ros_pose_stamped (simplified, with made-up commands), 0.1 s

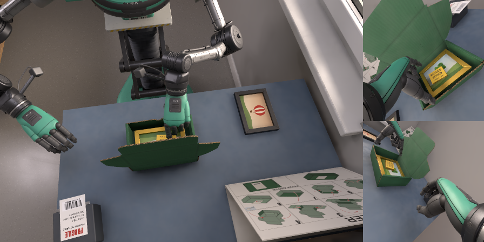R 567 -244 972, 24 23 -94, 66 67 34, 29, tips 15 25 124, 21 69 125, 4 69 125, -12 70 121, -28 72 109. L 561 75 943, -1 -1 -100, -99 17 1, 71, tips 15 12 123, 15 -106 124, 6 -43 79, -10 -40 66, -22 -39 59. Base. Camera 844 66 1626, -40 6 -92, 15 99 0
right_pose: {position: {x: 0.5667, y: -0.2435, z: 0.9720}, orientation: {x: 0.376, y: 0.911, z: 0.156, w: 0.068}}
right_gripper: {position: 0.0293}
right_thumb: {thumb_x: 0.0147, thumb_y: 0.0247, thumb_z: 0.1243}
right_index: {index_x: 0.0213, index_y: 0.0689, index_z: 0.1255}
right_middle: {middle_x: 0.0041, middle_y: 0.0691, middle_z: 0.1253}
right_ring: {ring_x: -0.0123, ring_y: 0.0697, ring_z: 0.1215}
right_little: {little_x: -0.0275, little_y: 0.0715, little_z: 0.1090}
left_pose: {position: {x: 0.5610, y: 0.0752, z: 0.9432}, orientation: {x: 0.644, y: -0.765, z: 0.001, w: 0.007}}
left_gripper: {position: 0.0711}
left_thumb: {thumb_x: 0.0148, thumb_y: 0.0115, thumb_z: 0.1231}
left_index: {index_x: 0.0153, index_y: -0.1061, index_z: 0.1235}
left_middle: {middle_x: 0.0059, middle_y: -0.0431, middle_z: 0.0792}
left_ring: {ring_x: -0.0098, ring_y: -0.0398, ring_z: 0.0658}
left_little: {little_x: -0.0215, little_y: -0.0390, little_z: 0.0595}
base: {forward: 0.0000, left: 0.0000, turn_left: 0.000}

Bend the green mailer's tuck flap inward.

right_pose: {position: {x: 0.5666, y: -0.2435, z: 0.9720}, orientation: {x: 0.376, y: 0.911, z: 0.156, w: 0.068}}
right_gripper: {position: 0.0291}
right_thumb: {thumb_x: 0.0151, thumb_y: 0.0252, thumb_z: 0.1245}
right_index: {index_x: 0.0215, index_y: 0.0689, index_z: 0.1257}
right_middle: {middle_x: 0.0042, middle_y: 0.0689, middle_z: 0.1251}
right_ring: {ring_x: -0.0123, ring_y: 0.0698, ring_z: 0.1215}
right_little: {little_x: -0.0277, little_y: 0.0714, little_z: 0.1090}
left_pose: {position: {x: 0.5610, y: 0.0751, z: 0.9431}, orientation: {x: 0.643, y: -0.765, z: 0.001, w: 0.007}}
left_gripper: {position: 0.0720}
left_thumb: {thumb_x: 0.0149, thumb_y: 0.0124, thumb_z: 0.1228}
left_index: {index_x: 0.0150, index_y: -0.1059, index_z: 0.1235}
left_middle: {middle_x: 0.0058, middle_y: -0.0435, middle_z: 0.0745}
left_ring: {ring_x: -0.0098, ring_y: -0.0399, ring_z: 0.0659}
left_little: {little_x: -0.0209, little_y: -0.0397, little_z: 0.0586}
base: {forward: 0.0000, left: -0.0001, turn_left: 0.000}
